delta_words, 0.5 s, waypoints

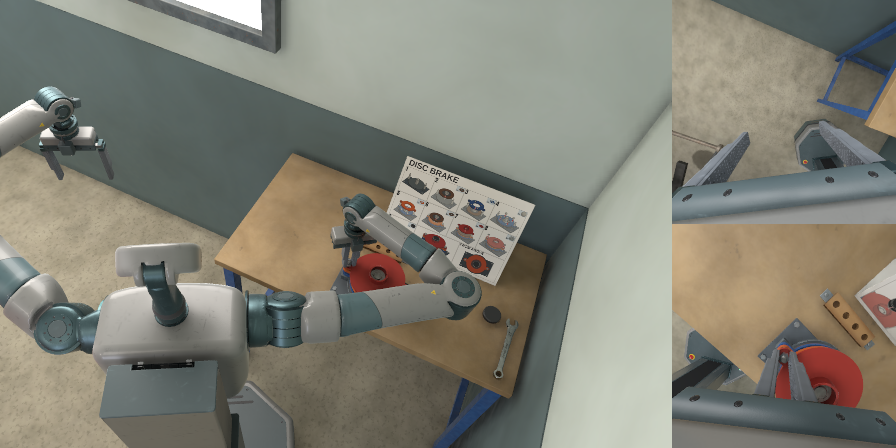R 154 1344 861, 0 100 0, 98 0 22, 18. L -629 1172 1010, 0 100 0, 100 0 9, 128. Base. Camera 1442, 7 80 60, 100 -8 0

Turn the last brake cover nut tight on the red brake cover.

R right 1 cw 10 close 10 L right 0 B500500500
